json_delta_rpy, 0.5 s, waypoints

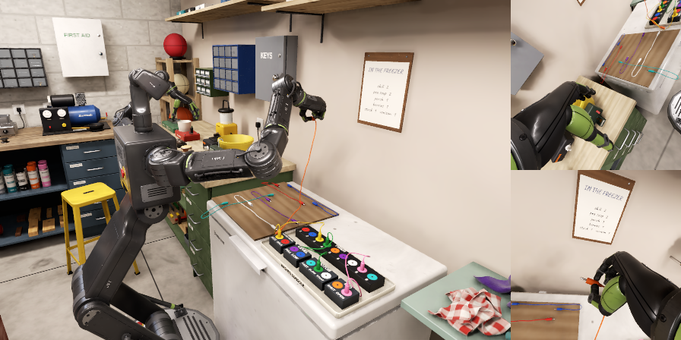R 597 -242 438, 37 33 -87, 91 -32 27, 1, tips 18 34 107, 19 55 109, 7 44 64, -10 43 57, -22 41 52. L 301 400 367, -1 0 -100, -87 49 1, 96, tips 15 12 123, 21 -106 124, 4 -106 125, -13 -107 122, -28 -104 102. Base. Camera -200 -1198 686, 46 82 -34, 87 -49 0

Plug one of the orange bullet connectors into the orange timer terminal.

{"right": {"position": {"x": 76.7, "y": -30.8, "z": 38.8}, "rotation": {"roll": -1.1, "pitch": -3.3, "yaw": -5.3}, "grip": 0.00, "thumb": {"thumb_x": 0.1, "thumb_y": 8.0, "thumb_z": -4.0}, "index": {"index_x": 1.9, "index_y": -9.0, "index_z": -5.9}, "middle": {"middle_x": 0.0, "middle_y": 1.0, "middle_z": -1.3}, "ring": {"ring_x": 0.0, "ring_y": 0.2, "ring_z": -1.7}, "little": {"little_x": 0.0, "little_y": 0.7, "little_z": 0.0}}, "left": {"position": {"x": -0.2, "y": 0.2, "z": 0.2}}}
